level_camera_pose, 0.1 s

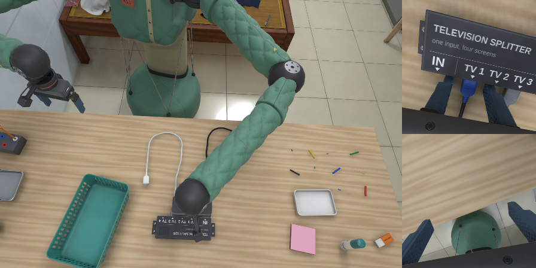R -425 744 483, 0 100 0, -98 0 20, 110. L 6 854 158, 1 100 0, -100 1 3, 44. Camera 869, 4 89 46, 100 -4 0
R394686371500600500402500520110 L501714290501600500400501503044

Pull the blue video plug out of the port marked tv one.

L502713290501600500400501503004
